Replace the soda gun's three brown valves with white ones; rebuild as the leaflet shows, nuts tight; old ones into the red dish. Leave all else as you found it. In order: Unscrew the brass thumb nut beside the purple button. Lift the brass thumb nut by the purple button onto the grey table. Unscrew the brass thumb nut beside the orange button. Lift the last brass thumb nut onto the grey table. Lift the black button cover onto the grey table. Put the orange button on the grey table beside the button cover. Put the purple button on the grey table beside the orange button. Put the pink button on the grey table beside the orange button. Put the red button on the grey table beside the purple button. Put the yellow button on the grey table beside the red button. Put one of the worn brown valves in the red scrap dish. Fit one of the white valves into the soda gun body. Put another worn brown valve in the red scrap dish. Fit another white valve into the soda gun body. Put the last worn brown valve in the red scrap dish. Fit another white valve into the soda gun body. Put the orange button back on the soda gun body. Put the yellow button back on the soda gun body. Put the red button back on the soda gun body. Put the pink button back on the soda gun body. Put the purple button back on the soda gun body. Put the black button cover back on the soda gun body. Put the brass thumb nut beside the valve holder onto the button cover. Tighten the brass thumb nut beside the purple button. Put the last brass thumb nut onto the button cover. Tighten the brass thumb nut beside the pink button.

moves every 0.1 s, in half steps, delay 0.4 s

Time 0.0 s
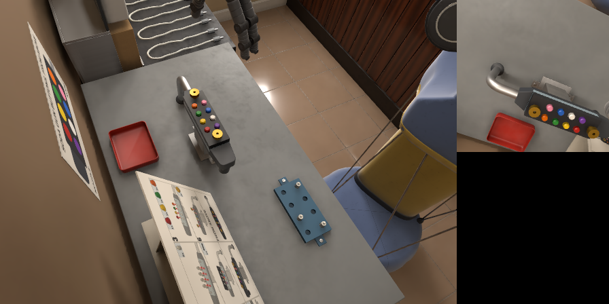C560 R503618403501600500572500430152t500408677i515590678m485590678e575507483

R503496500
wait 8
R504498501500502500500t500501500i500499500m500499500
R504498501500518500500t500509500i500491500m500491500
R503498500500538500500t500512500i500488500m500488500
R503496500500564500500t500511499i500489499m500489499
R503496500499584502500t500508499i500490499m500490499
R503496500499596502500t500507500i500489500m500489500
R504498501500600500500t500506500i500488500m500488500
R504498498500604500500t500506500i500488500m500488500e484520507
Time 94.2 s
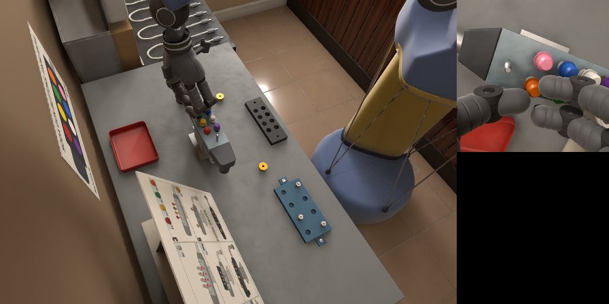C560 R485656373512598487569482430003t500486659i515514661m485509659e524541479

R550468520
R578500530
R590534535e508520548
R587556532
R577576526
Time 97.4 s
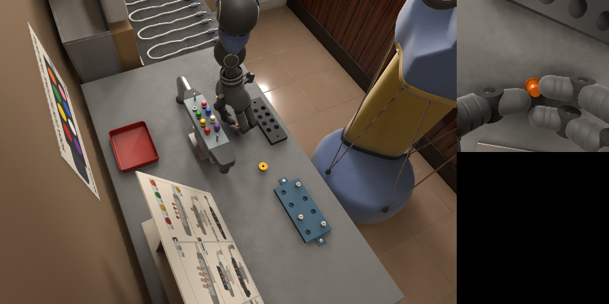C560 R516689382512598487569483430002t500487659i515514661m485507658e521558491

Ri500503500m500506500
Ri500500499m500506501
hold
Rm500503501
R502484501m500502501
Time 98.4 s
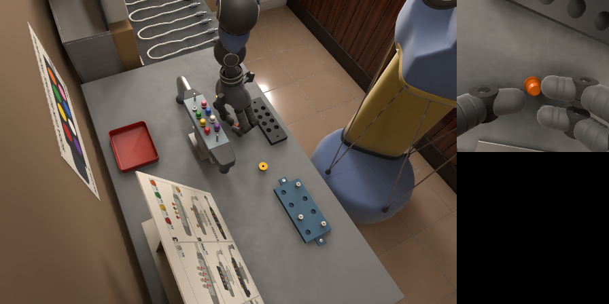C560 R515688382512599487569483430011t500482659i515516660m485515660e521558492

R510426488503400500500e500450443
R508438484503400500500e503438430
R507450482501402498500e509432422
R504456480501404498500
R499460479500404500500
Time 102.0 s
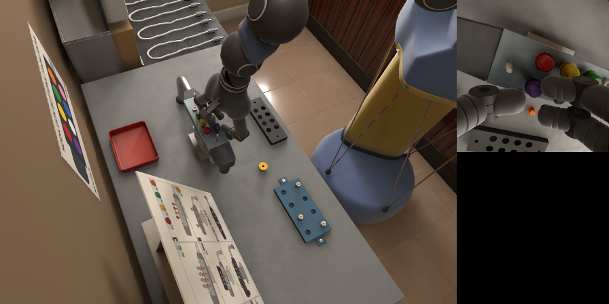C560 R503656360488598513431483570010t500483659i515516660m485515660e535514442

Rt500503498i500497499m500500499
Rt500504498i500496499
hold
R502486501t500504498m500499499
R502476501500502500500t500504498i500495498
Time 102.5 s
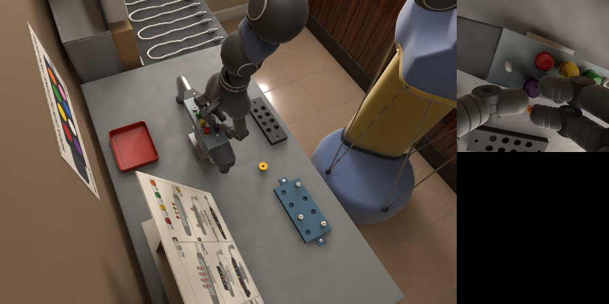C560 R503656360488598512431483570004t500485659i515514660m485508660e535514443

R506462502500512500500i500494497m500498499
R512458504502524501500t500505497
R526482513502548501500t500505498
R538518520500568500500
R547554531500582500500
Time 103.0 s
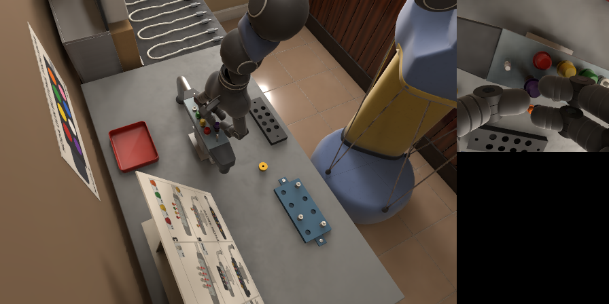C560 R503654360488599512431483571003t500486659i515514661m485509659e535513443

R552574532500584500500
R554584531500580500500
R550586528498574499500
R545586527498566499500
R536580522500556500500
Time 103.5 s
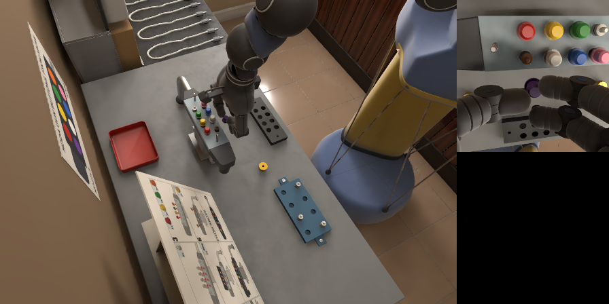C560 R510654364494598517471482594002t500486659i515514661m485508658e533517446

R529570516500544500500
R520560511500532500500
R511544506498518499500
R507530503
R503514503
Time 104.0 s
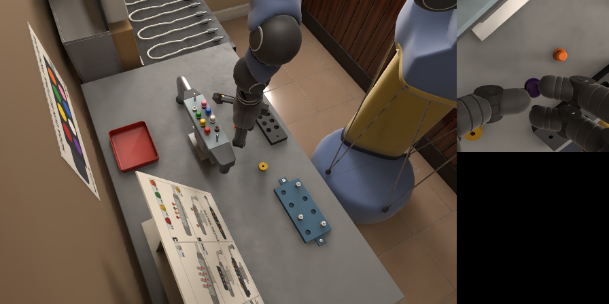C560 R522677371505598517532483593002t500486659i515514661m485507658e521535451

R502502501
hold
hold
R502498501
R502502501
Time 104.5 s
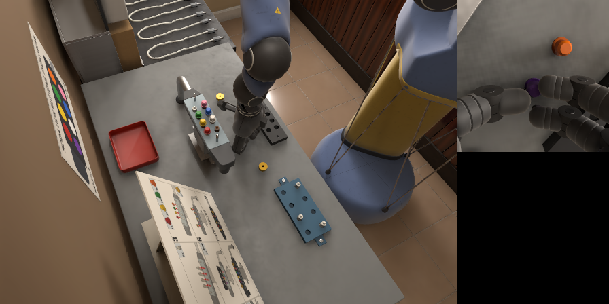C560 R524688372508598516546482587002t500486659i515514661m485507658e517544451

R502504501
R503504503
R503504503
R502496501
hold
R503496500
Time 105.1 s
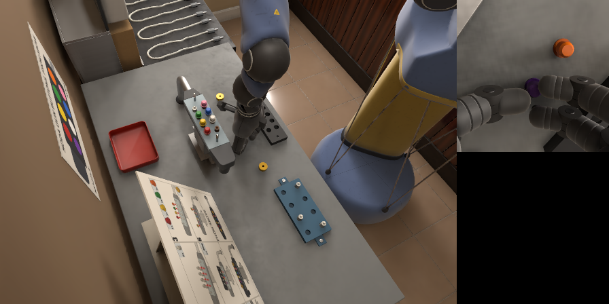C560 R524689372508598515546482587002t500486659i515514661m485507658e517544451

hold
Rt500504498i500492496
hold
Rt500503498i500494497
Rt500501499i500498499
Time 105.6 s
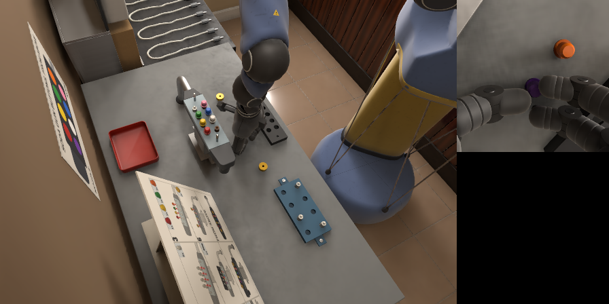C560 R524690372508598515546483587002t500487659i515515661m485507658e517544451

Rt500499500i500501500m500501500
Rt500498500i500502500m500502500
Rt500496500i500504500m500504500
Rm500506500
Ri500501500m500506501
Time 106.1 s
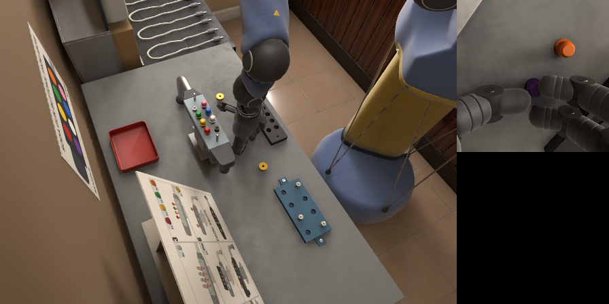C560 R524689372508598515546483587002t500486659i515514661m485507658e517544451

Ri500499500
Rm500503501
R503486503i500499499m500502501
R503470503m500501501
R502448501499492502500
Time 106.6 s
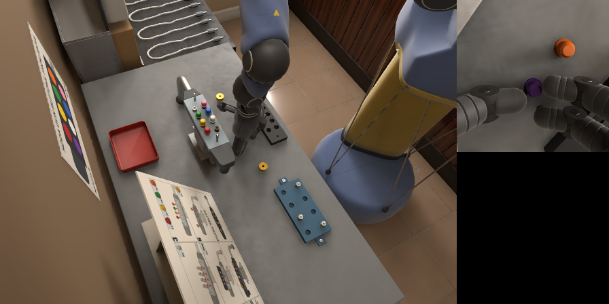C560 R524689372508598515546483587010t500482659i515518661m485513658e517544451

R499428502499482502500
R489412504502464501500
R477404507502444501500
R460404508500426500500
R449412512500416500500
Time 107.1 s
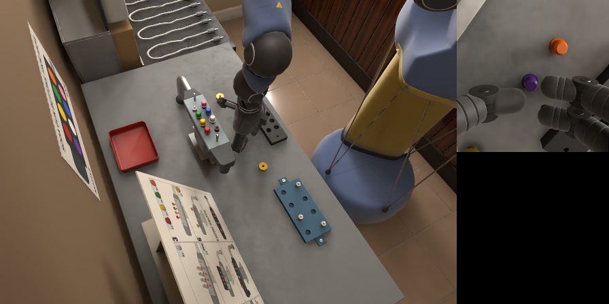C560 R524684372508599515544483588011t500482659i515516660m485516660e519541453

R441428516500412500500
R439440515499412502500
R439452515499414502500
R441462516500414500500
R446474515500420500500
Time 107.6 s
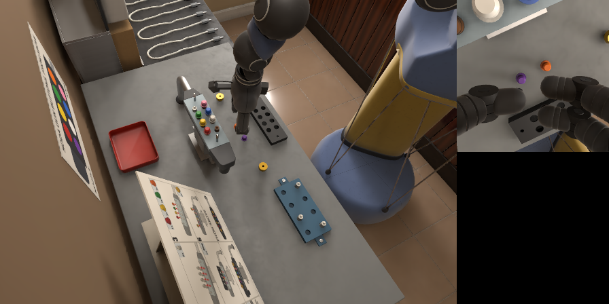C560 R516661374499599516493484599011t500482659i515516660m485516660e529524457

R454484512499430502500
R467494509499448502500
R481504505499466502500
R492508504500482500500
R499502502502492501500
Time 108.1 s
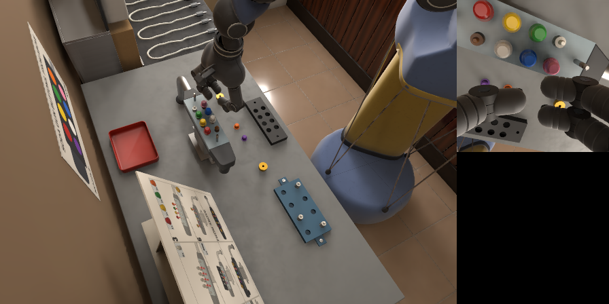C560 R498650378489599509423486562011t500482659i515516660m485516660e537514465

hold
hold
hold
hold
R502508501
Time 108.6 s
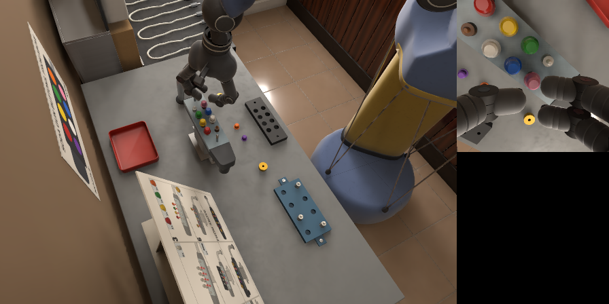C560 R494652379488599506411486543011t500482659i515516660m485516660e537515466

R500516503498500499500
R500518503
R502512501
R504506501
hold
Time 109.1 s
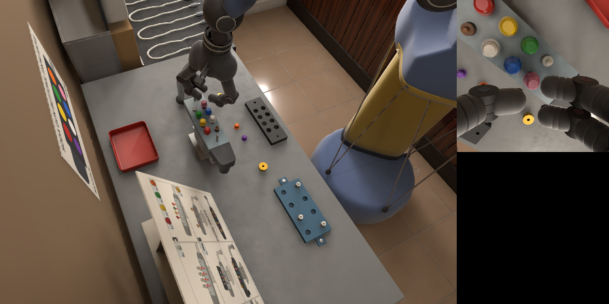C560 R494653379487599507411485543011t500482659i515516660m485516660e536516466

hold
hold
Rt500506499i500495500m500495500
hold
Rt500505500m500495500
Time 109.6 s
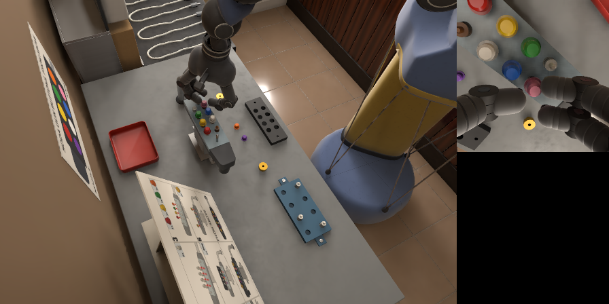C560 R494656379488599506411486543011t500482659i515516660m485516660e535517466

Rt500499500i500500499m500495500
Ri500500499m500495500
Rt500501499i500498499m500500499
Rt500504498i500496499m500500499
hold
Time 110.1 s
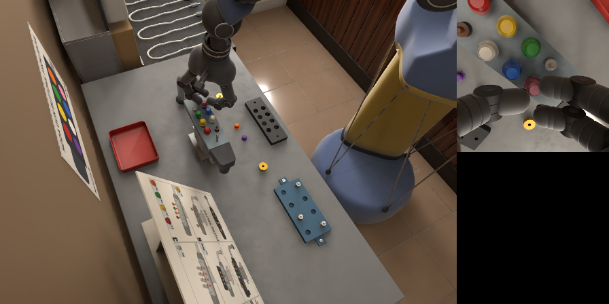C560 R494656379488599506411486543004t500486659i515515661m485511660e535517466

R502490501
R502478501
R509472505500502500500
R520476511500504500500
R536496522500504500500
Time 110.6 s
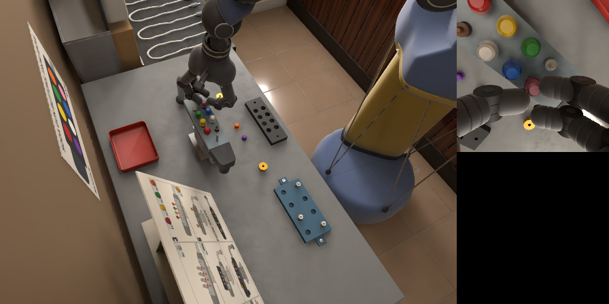C560 R494656379488599506411486543003t500486659i515514660m485509659e535517466

R558526537500506500500i500495498
R570554547500508500500
R572570551500508500500m500499500
R566582546500508500500t500504498
R557592544500510500500
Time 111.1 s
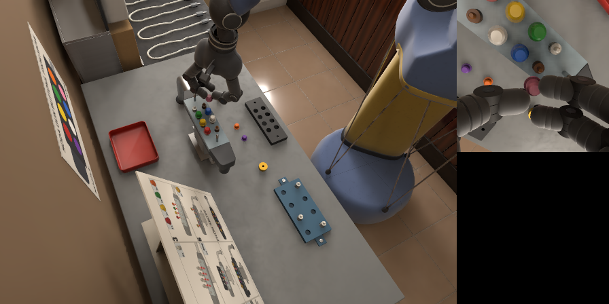C560 R500654383488599506412486546003t500486659i515514661m485509659e537515471

R543592535500510500500
R524586525500508500500i500494497m500499499
R510570516500506500500t500504498
R504550508t500505497
R500528503500502500500i500493497m500499500
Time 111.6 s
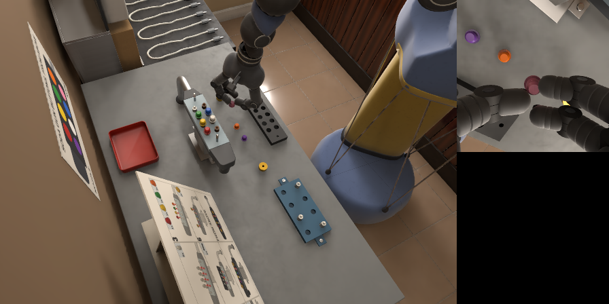C560 R515674393488599507416486552002t500486659i515514661m485508659e533523476

hold
hold
hold
hold
R502498501
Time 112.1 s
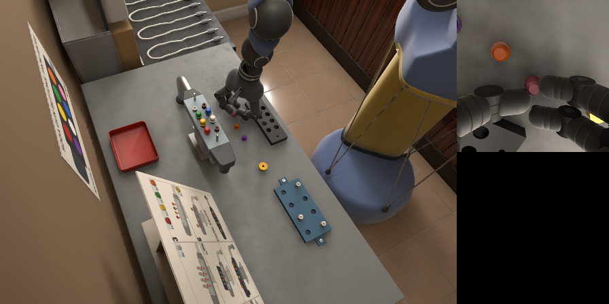C560 R516689396489599508418486555002t500486659i515514661m485507658e526534475

R503502500
R503504500
R503504500
R502504501
R503496503
hold
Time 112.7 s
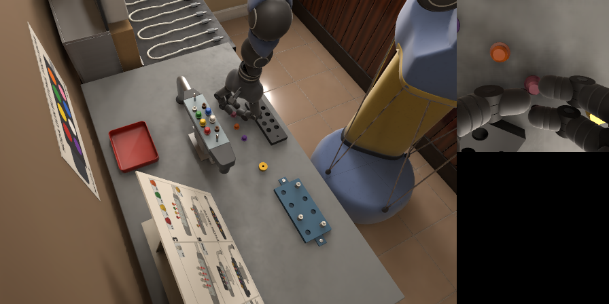C560 R516689396489599508418486555002t500486659i515514661m485507658e526535475

hold
hold
R503496500
Rt500504498i500492495
Rt500502499i500496498
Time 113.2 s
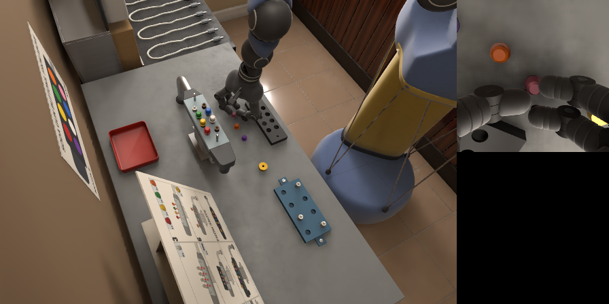C560 R516689396488599508418486555001t500487659i515514661m485507658e525535475

Rt500500499i500500501
Rt500499500i500502500m500502500
Rt500497500i500503500m500503500
Rt500496500i500504500m500504500
Rt500497500i500502500m500506501
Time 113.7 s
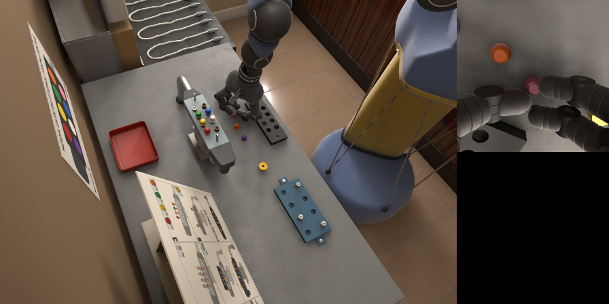C560 R516689396489599508418486555002t500486659i515514661m485507658e525535474

Ri500500499m500506501
Rm500505501
R502488501i500499499
R502476501
R503456500499508502500i500499500
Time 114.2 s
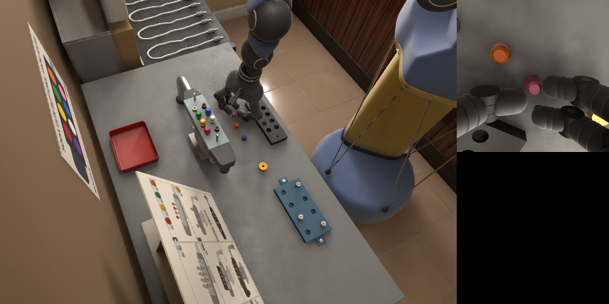C560 R516689396489599508418486555009t500483659i515518661m485511659e525535474

R504436498500522500500
R503422493500546500500
R504414483500574500500
R503416471500594497500
R499426463500602497500
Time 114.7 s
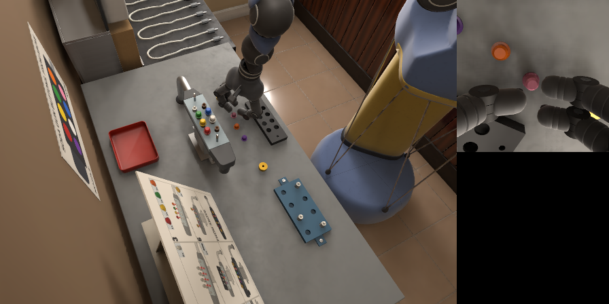C560 R516685396488599508419486557011t500482659i515517660m485516660e527532476

R493436458501604498500
R488444454501606498500e488504470
R484450451501606498500
R480456448501604498500
R476460444498604499500
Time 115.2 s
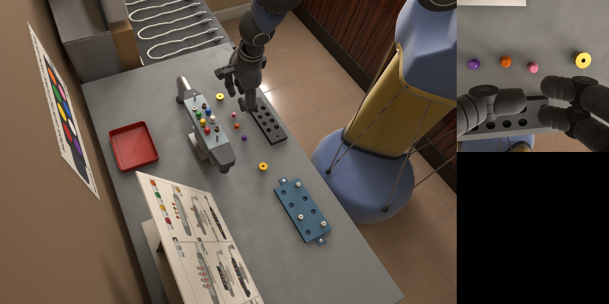C560 R517665391496599512471487595011t500482659i515516660m485516660e531525475

R470466442498604499500
R466472441500604500500
R461476437500604500500
R460482439500600500500e486518473
R457490442498596499500e491508472
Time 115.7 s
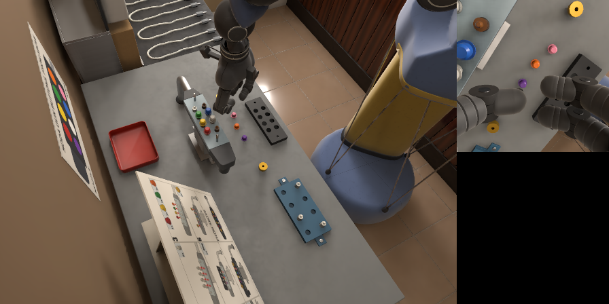C560 R512653377508599511561487578011t500482659i515516660m485516660e528528469

R462494448497586500500
R468502461499570502500
R476510473499552502500
R487516481499530502500
R495512491497514500500
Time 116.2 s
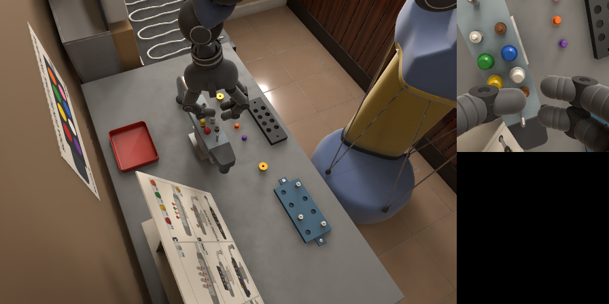C560 R501648361514599500599486500011t500482659i515516660m485516660e524533462

R500504497
hold
hold
hold
R503506503502500501500
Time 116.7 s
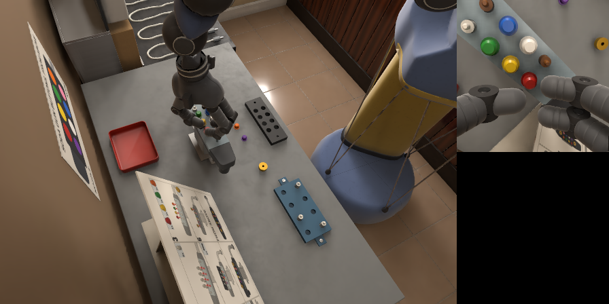C560 R495651354513599495591486461011t500482659i515516660m485516660e521538460

R503514503
R503516503
R503514503
hold
hold
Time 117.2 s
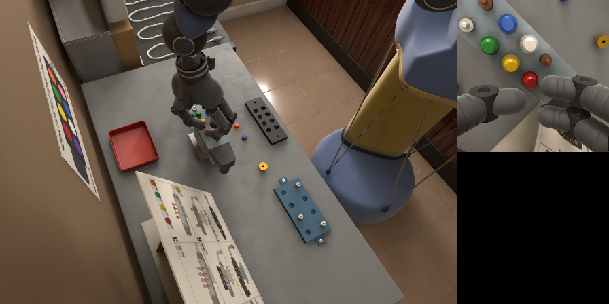C560 R495652354513599494591486460011t500482659i515516660m485516660e521539460

R503496500
hold
R502498501
hold
hold
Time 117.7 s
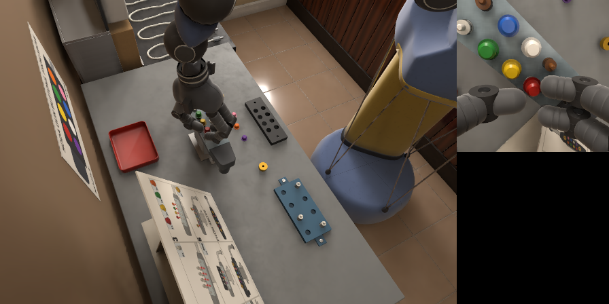C560 R495655354513599495591486460011t500482659i515516660m485516660e520540460

hold
Rt500505500i500495500m500496500
hold
Rt500505500i500495500m500496500
Rt500499499i500499499m500495500
Rt500499499
Rm500495500
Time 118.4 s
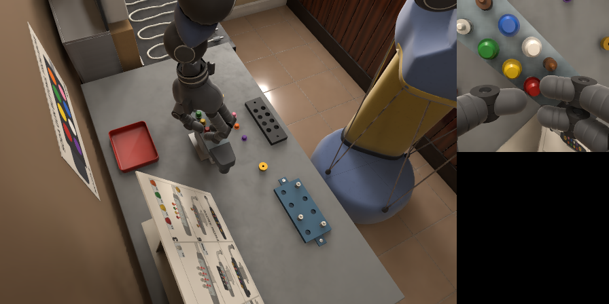C560 R495656354513599495591486460007t500485659i515514660m485514660e520541460

Rt500503499i500498499m500501500
Rt500505498i500497499m500500499
Rt500506497i500495498m500500498
hold
R502492501m500499499
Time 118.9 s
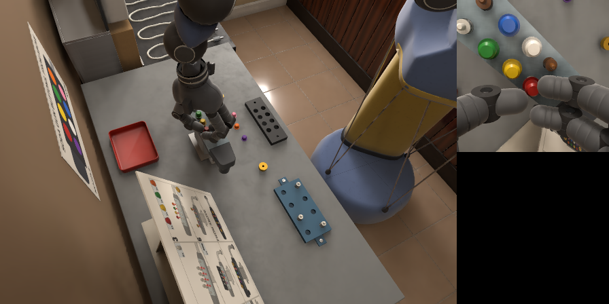C560 R495656354513599495591486460004t500484659i515513660m485508660e520541460

R503480503i500494497
R510466503
R522454508500496500500t500505498
R544460515500490500500
R575482525500486500500e513484529
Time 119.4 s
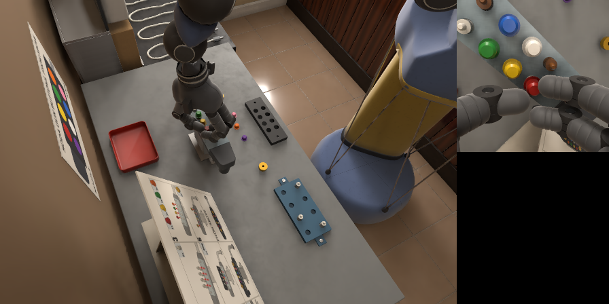C560 R494655354513599495591486460003t500486658i515514661m485508658e520540460

R597514530500484500500e516482528
R601536528500482500500e505498525
R592560523501482498500
R575578515501482498500
R558596508501484498500
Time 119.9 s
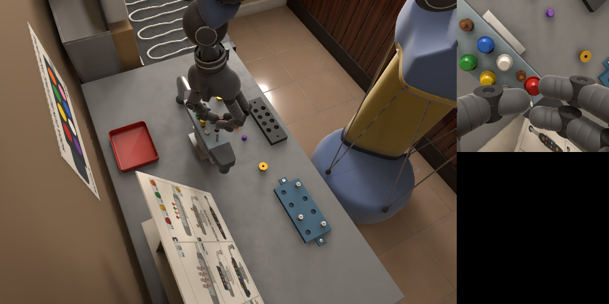C560 R508649358512599495594487468002t500486659i515514661m485508658e524535466

R539602503498486499500
R524600499498488499500
R513588497
R506570499499496502500
R503548500
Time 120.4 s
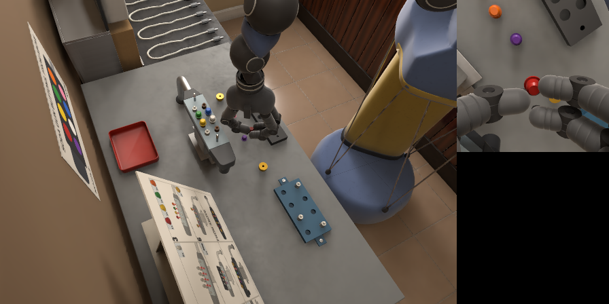C560 R525668361513599498597487482002t500486659i515514661m485508658e521540466

R502526501497500500500
hold
hold
R503496500
hold
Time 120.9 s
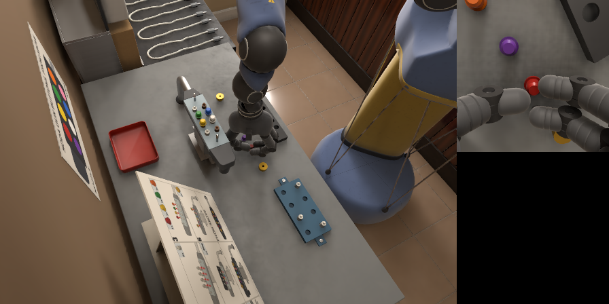C560 R527688361513599499598487487002t500486659i515514661m485508658e516550460

hold
R502500501
R502504501
R502506501
R502504501
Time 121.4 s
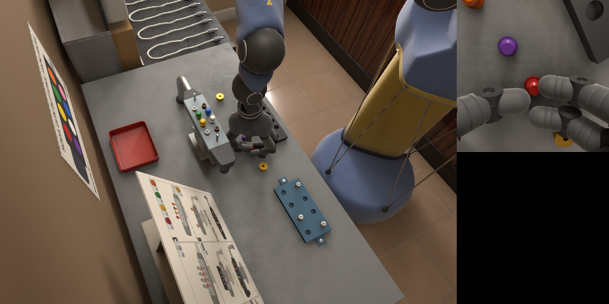C560 R527689361514599498598486487002t500486659i515514661m485508658e515552460

R502496501
hold
hold
R504496501
hold
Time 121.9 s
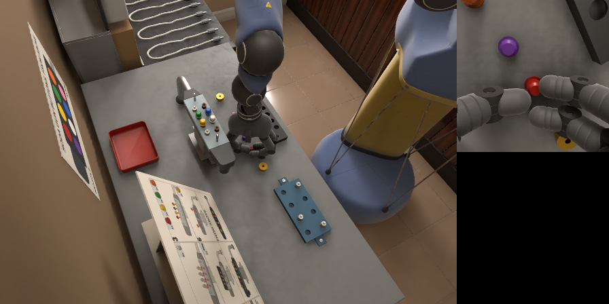C560 R527690361514599498598486487002t500487658i515515661m485508658e515552460

hold
Rt500502498i500496498
Rt500501500i500499500
Rt500499500i500501500m500501500
Rt500497500i500503500m500503500
Rt500496500i500504500m500504500
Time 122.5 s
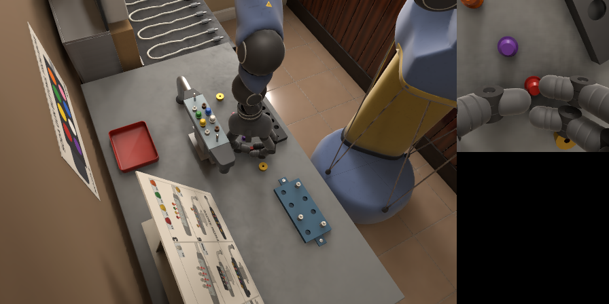C560 R527689361514599498598486486002t500486659i515515661m485508658e515552460

Ri500502500m500506501
Ri500500499
Rm500504501
R502490501i500499499m500503501
R502478501i500499500m500502501
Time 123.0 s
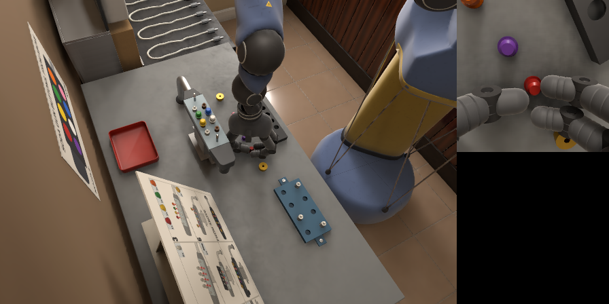C560 R527689361514599498598486486007t500484659i515517661m485510658e515552460

R502458501
R503436503503502500500
R501416506503508500500
R494402511503516500500
R481398513503520500500
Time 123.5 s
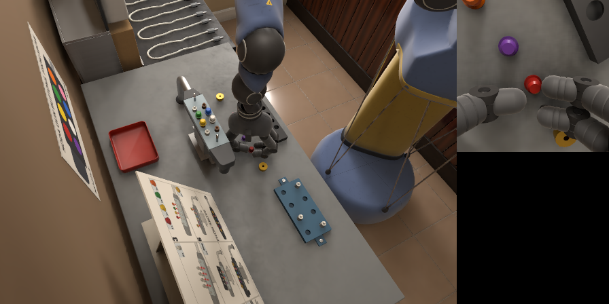C560 R527687361514599498598486486011t500482659i515517660m485516659e516550461

R464400512504526498500
R447410508507528498500
R426424502507530498500
R413440496507530498500
R407460491504528498500
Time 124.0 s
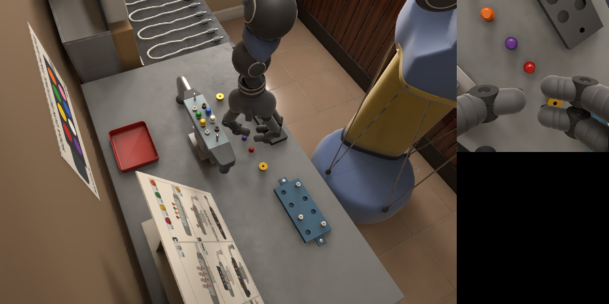C560 R525667363513599497596486477011t500482659i515516660m485516660e520543468

R409476488504526498500
R422494485503520500500
R440506488502514501500
R465514492502508501500
R483514499
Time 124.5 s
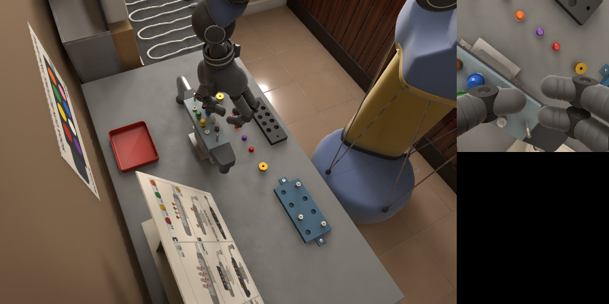C560 R505649363515599498587486452011t500482659i515516660m485516660e524535467

R497508500500502503500
R502500501
hold
hold
R502506501
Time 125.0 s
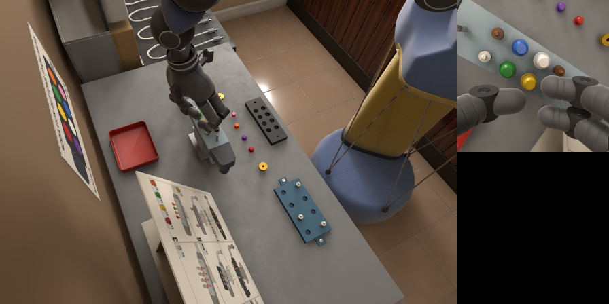C560 R491651360516599498580486442011t500482659i515516660m485516660e522535459

R503514500
R504516501497500500500
R503512503
R503506503
hold
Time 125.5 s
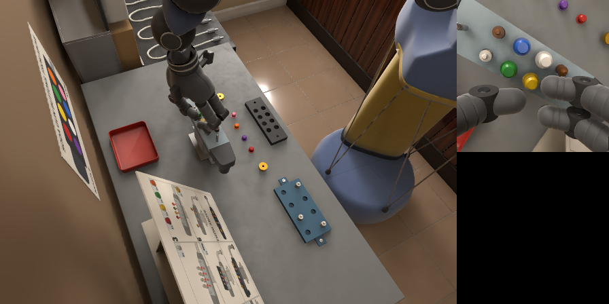C560 R491652360515599498580487442011t500482659i515516660m485516660e522536460

hold
hold
Rt500505500i500496500m500496501
Ri500495500
Rt500505500i500495500m500495500
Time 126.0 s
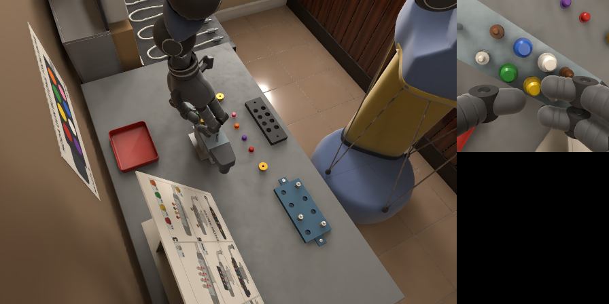C560 R491656360515599497580486442011t500482659i515516660m485516660e521538461

Rt500499500i500499500m500494500
Rt500500499m500498500
Rt500502498i500497498m500499499
Rt500505497i500496498m500499498
Rt500505497i500495498m500498498
